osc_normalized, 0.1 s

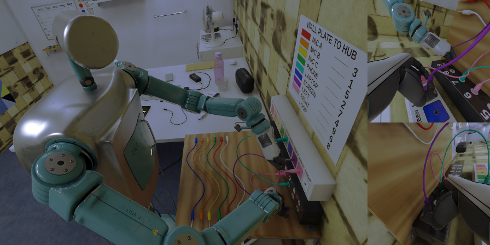R 611 -77 30, 64 -8 -77, -3 99 -12, 2, tips 18 34 107, 18 58 108, 6 45 63. L 613 22 173, 63 8 -77, 2 99 12, 2, tips 18 -35 106, 19 -58 108, 6 -45 63. Base. Camera 395 -504 778, -16 78 -60, 99 8 -15

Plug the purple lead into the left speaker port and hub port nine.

[0.008, 0.004, 0.000, 0.000, 0.000, 0.000, 1.00, 0.000, 0.000, 0.000, 0.000, 0.000, 0.000, 0.000, 0.000, 0.000, 0.010, 0.003, 0.000, 0.000, 0.000, 0.000, 1.00, 0.000, 0.000, 0.000, 0.000, 0.000, 0.000, 0.000, 0.000, 0.000, 0.000, 0.000, 0.000]
